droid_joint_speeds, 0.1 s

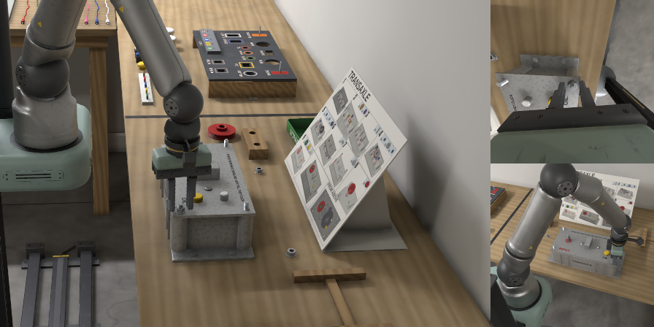R joints 57 24 9 119 -6 37 -142, 323 -329 118, 0 0 -100, -99 -15 0, 27. Torso joints 576. Camera 173 -1766 957, 17 87 -46, 99 -16 6

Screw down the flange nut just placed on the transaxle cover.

[0.00, 0.00, 0.00, 0.00, 0.00, 0.00, -0.04, 0.76, 0.000]
